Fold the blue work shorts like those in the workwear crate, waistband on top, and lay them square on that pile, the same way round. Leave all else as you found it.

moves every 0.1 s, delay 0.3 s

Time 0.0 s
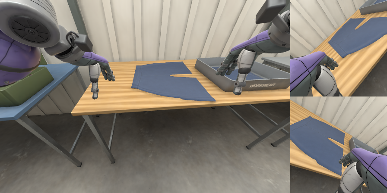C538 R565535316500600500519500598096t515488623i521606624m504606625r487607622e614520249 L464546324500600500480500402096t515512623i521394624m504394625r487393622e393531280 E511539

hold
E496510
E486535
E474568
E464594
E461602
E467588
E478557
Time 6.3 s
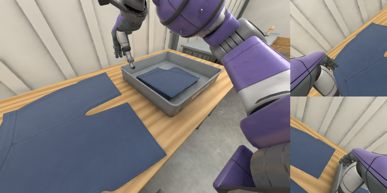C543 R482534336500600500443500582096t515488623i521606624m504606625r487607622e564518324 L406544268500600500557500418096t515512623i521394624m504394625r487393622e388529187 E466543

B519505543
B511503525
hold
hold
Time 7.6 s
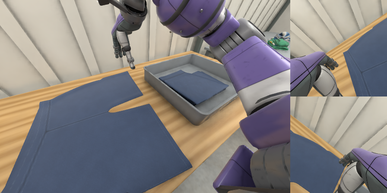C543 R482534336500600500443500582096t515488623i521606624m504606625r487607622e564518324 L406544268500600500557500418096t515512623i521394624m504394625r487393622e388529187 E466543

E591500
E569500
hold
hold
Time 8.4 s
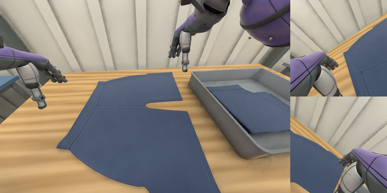C543 R530534334500600500484500599096t515488623i521606624m504606625r487607622e599518288 L432544305500600500516500401096t515512623i521394624m504394625r487393622e382529240 E491543

R501500501 L500501501m500501500r500501500
R503501507t500503501i500499501m500499500r500498500 L501503506t500497501i500502501
R507503514500501500500t500509502i500495501m500497500r500495500 L502505512500501500500t500492502i500505501m500503500r500503500
R509504520500502500500t500504501i500496501m500495500 L503507517500502500500t500499500i500501500m500501500
R510505522500502500500t500508502i500492501r500494500 L504508519t500492502i500505501m500505500r500504500
R510506524500502500500t500501500i500497500m500498500r500498500 L504509521500502500500t500501500i500501500m500503500
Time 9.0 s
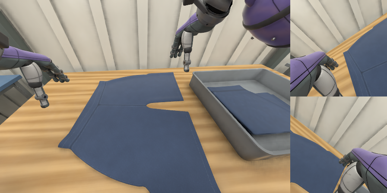C543 R531534335500600500484500599096t515488623i521605624m504606625r487606622e600518288 L433545307500600500516500401096t515512623i521395624m504394625r488394622e382529241 E491543

R511508527500502500500t500503500i500495500m500495500r500495500 L504510524t500497500i500504500
R510509529501502500500t500501499i500497500m500495500r500495500 L504511526500502500500t500501500i500501500r500503500
R509510530501502500500t500502499i500495500m500495500 L505512527501502500500t500492501i500504501m500502500r500505500
R509512531501502500500t500503500i500496500m500495500r500495500 L505512529501503500500t500497499i500503500m500505500
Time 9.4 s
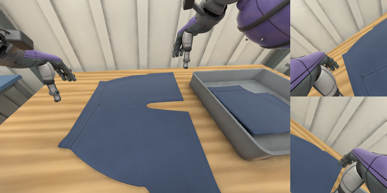C543 R535536344500600500487500599088t515496625i521597626m504602625r488600622e599520288 L434548314500600499513499401091t515505625i521400626m504399625r488398622e384531246 E491543

R509513531500502500500t500504500i500496500m500495500r500495500 L505512530t500499499i500504500m500505500r500505500
R508515531500502500500t500505500i500496500m500495500r500495500 L505513531500502500500i500503499m500505500r500504500
R507515530501502500500i500496500m500495500r500495500 L506513531500503500500t500499499i500504500m500505500r500505500e512502517
R506517531t500504500i500496500m500495500r500495500 L506514532501503500500t500496500i500504500m500505500r500504500
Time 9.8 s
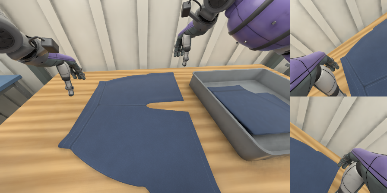C543 R539540356500600500489500599080t515499624i521592626m504596625r488594622e597522290 L436552325500600500510500400084t515501626i521404626m504401625r488403622e388534253 E491543

R505519531t500504500i500496500m500495500r500495500 L506513532501502500500t500495500i500506500m500505500r500505500
R502520529500501500500t500504500i500496500m500495500 L505513530501502500500t500495500m500505500r500504500
R500521527t500504500i500496500m500495500r500496500 L505513529501503500500t500495500i500505500m500505500r500505500
R498522526501501500500t500504500i500497500m500496500 L505512529t500495500m500505500r500504500
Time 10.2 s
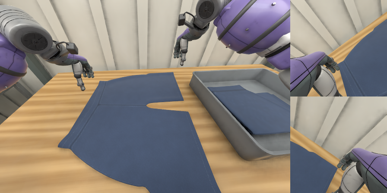C543 R542546369500600500492500600070t515504625i521588625m504589625r488588622e593524293 L438558339500600499506499400078t515501624i521408625m504407625r488408621e394536260 E491543

R497523525t500504500i500497500m500496500r500497500 L505511528500502500500t500495500i500504500m500505500r500505500
R497522523t500504500 L505511526500502500500t500496500i500503500m500504500
R496522521t500506500i500496500r500498500 L504511524501502500500t500496500i500504500m500504500r500504500
R495520519t501515498i500491499m500495499 L503509522501502500500t500496500
